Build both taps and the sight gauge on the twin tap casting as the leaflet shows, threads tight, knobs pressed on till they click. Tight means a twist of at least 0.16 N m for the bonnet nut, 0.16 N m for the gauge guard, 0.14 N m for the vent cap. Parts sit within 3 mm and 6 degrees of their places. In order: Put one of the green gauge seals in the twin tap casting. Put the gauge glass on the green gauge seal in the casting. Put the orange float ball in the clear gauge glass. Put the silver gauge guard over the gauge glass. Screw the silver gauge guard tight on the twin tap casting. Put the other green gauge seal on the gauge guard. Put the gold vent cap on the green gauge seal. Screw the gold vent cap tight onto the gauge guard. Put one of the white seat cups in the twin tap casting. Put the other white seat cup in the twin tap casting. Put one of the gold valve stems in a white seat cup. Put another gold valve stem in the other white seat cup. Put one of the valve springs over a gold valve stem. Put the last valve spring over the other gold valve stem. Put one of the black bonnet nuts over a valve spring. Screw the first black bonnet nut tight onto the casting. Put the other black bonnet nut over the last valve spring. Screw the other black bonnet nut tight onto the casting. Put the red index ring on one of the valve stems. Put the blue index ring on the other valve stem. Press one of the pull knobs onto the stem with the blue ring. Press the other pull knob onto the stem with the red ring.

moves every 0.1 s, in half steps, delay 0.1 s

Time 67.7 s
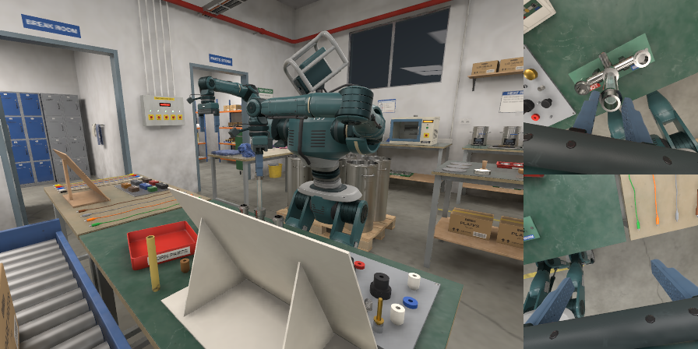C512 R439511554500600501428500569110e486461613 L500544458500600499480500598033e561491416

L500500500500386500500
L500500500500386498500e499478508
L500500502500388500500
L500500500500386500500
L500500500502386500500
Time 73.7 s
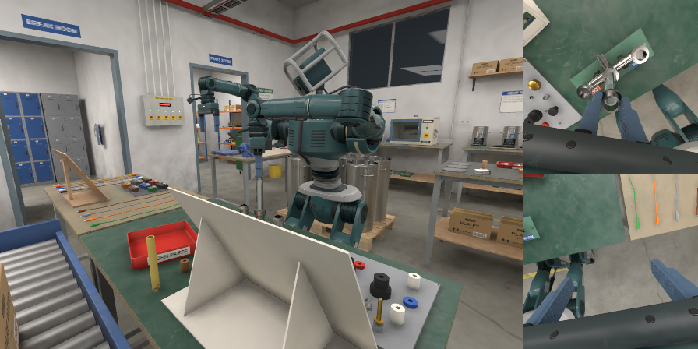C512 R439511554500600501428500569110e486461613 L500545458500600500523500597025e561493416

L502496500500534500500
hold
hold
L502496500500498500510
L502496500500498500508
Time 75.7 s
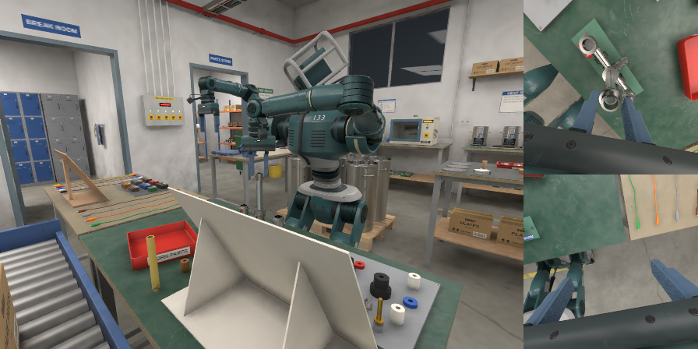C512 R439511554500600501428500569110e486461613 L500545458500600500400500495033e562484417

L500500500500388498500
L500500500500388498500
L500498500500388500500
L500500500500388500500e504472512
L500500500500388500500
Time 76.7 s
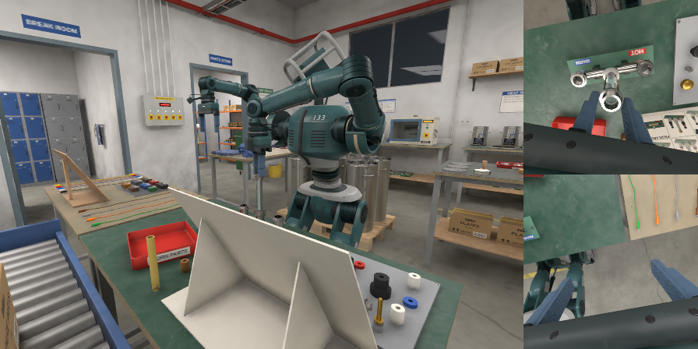C512 R439511554500600501428500569110e486461613 L500545458500600500557500418033e564471424

L500500500500386500500
L500500502502388500500
L500500500502388500500
L500500500500388498500e499464531
L500500500500388498500
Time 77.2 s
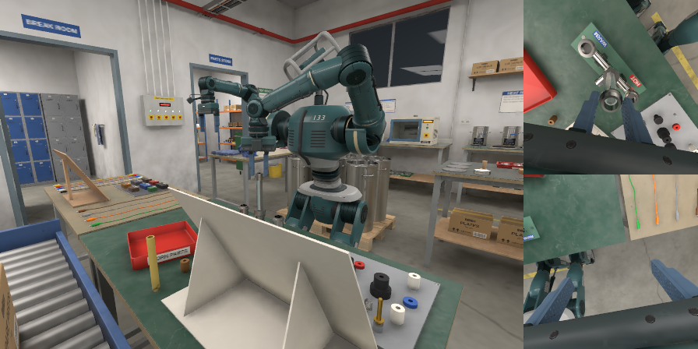C512 R439511554500600501428500569110e486461613 L500545458500600500600500505033e564462430

L500498500500390500500
L500500500500424500500
L500500500500468500500
hold
L500500500500500500481
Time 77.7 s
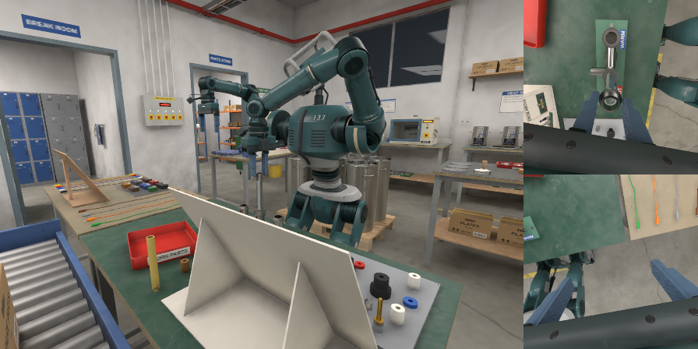C512 R439511554500600501428500569110e486461613 L500544458500600500582500557033e564458435

hold
hold
hold
L500500500500504500500
L500500500500536500500
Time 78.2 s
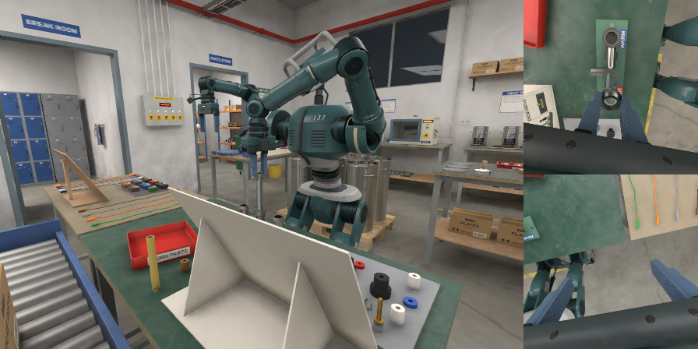C512 R439511554500600501428500569110e486461613 L500544458500600500583500556025e564458435

L500500500500580500500
L500500500500606500500
L500500500500612500500
L500500500500612500500
L500500500500612500500
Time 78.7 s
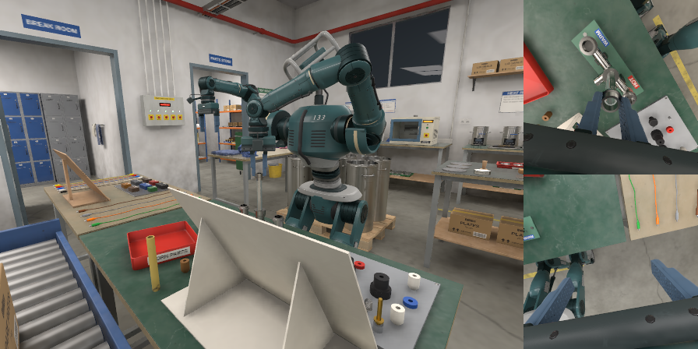C512 R439511554500600501428500569110e486461613 L500545458500600499599500483025e564464429

L500500500500610500500e501528480
L498500500502610500500
L498500500502612500500
L498498500500612502500
L498498500500612502500e501524484
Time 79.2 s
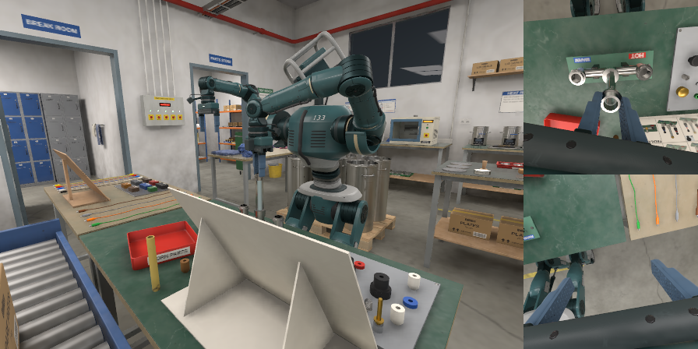C512 R439511554500600501428500569110e486461613 L500545458501600499539499408025e563472423

L498498500502612502500
L498498500502614502500
L498498502502612502500e498522490
L498498502502612502500
L498498502500610502500
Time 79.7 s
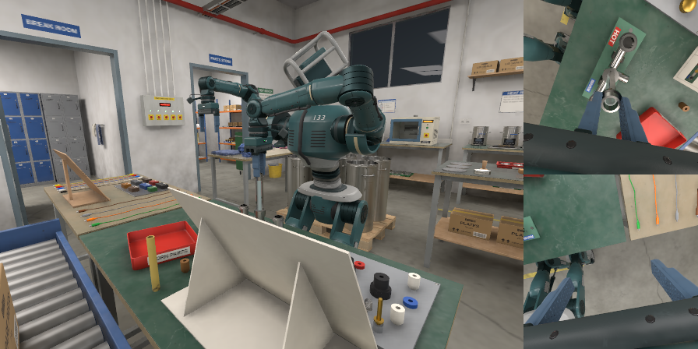C512 R439511554500600501428500569110e486461613 L500545458500600499443500418025e563478420

L498498502500610502500
L498498502500612500500
L498498502500612500500e497518494
L498498502502612502500
L500498502502612500500
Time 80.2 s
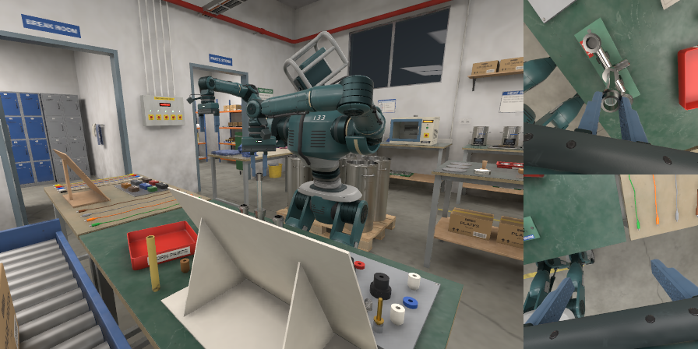C512 R439511554500600501428500569110e486461613 L500545458500600499400500504025e562485417

L500498502500614500500e497516496
L500498502500612502500
L500498502500608502500
L500498502500576500500
L500498502500534500500
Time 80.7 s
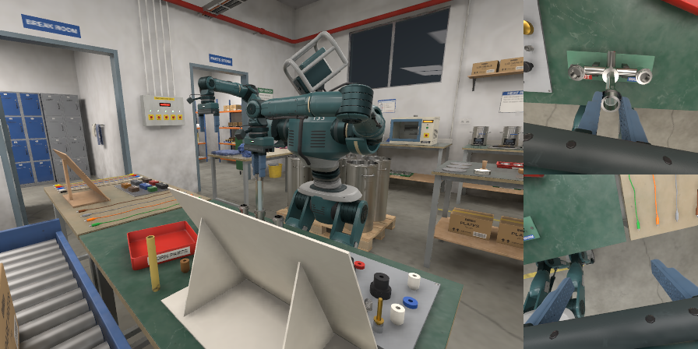C512 R439511554500600501428500569110e486461613 L500545458500600500447500585025e562490416

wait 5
L500496502
hold
hold
L500496502500526500500
L500496502500546500500
L500496500500536500500
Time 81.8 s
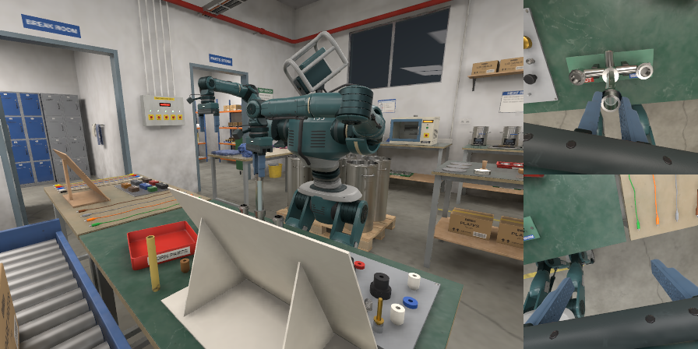C512 R439511554500600501428500569110e486461613 L500545458500600500458500591025e561491416

hold
hold
hold
L498498502500534502500e502496500
L498498502500568502500
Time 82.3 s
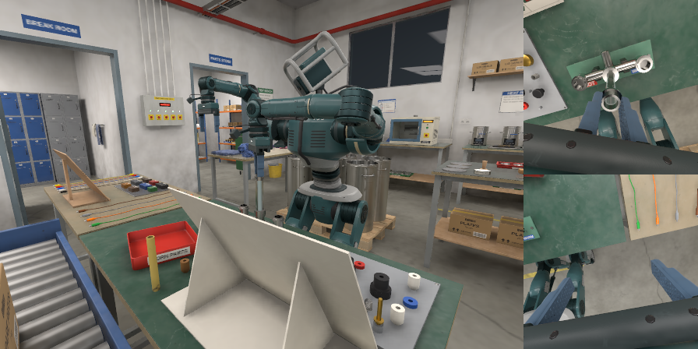C512 R439511554500600501428500569110e486461613 L500545458500600499474501597025e561491416

L500498502500584500500
L500498502500580500500
L500498502502552500500
L500498500502522500500
hold
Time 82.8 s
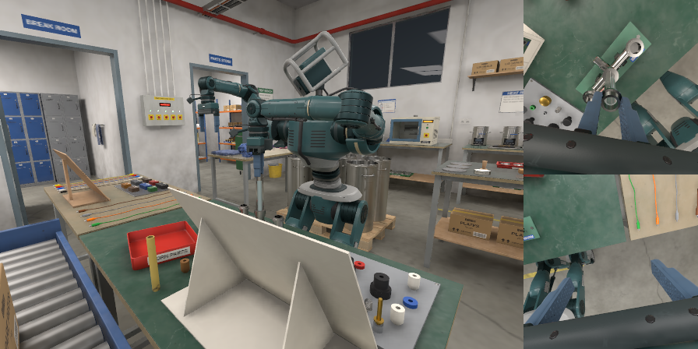C512 R439511554500600501428500569110e486461613 L500545458500600500530500595025e561493415

hold
L500500500500502500500
L500500502500506500500
hold
hold
L500500500500506500500
